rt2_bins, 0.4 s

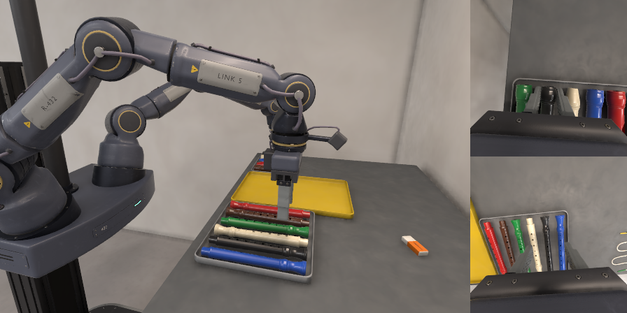R 615 -56 132, 0 0 -100, -1 -100 0, 61. L 550 619 23, 36 -1 -93, -1 -100 0, 29. Camera 661 -582 401, -26 92 -30, 96 28 0

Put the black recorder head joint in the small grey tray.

0 127 128 130 128 128 128 1 129 128 127 128 128 128 154
